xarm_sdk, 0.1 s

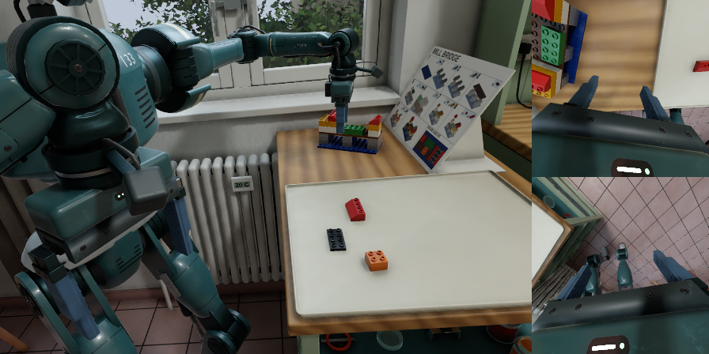R 376 -178 1076, 0 0 -100, 0 -100 0, 110. L 316 540 986, 0 0 -100, 26 -97 0, 74. Base. Camera 636 -314 1315, -50 73 -47, 84 53 -9
right.set_servo_cartesian([376.2, -178.3, 1075.6, 180.0, 0.0, 0.0])
right.set_gripper_position(850)
left.set_servo_cartesian([315.7, 540.3, 985.8, 179.9, 0.1, 14.8])
left.set_gripper_position(574)
base.move(0.0, 0.0, 0.0)

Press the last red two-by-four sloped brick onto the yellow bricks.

right.set_servo_cartesian([376.4, -178.3, 1075.4, 180.0, 0.0, 0.0])
left.set_servo_cartesian([340.1, 495.6, 981.8, 179.9, 0.1, 18.6])
base.move(-0.1, 0.1, 0.0)
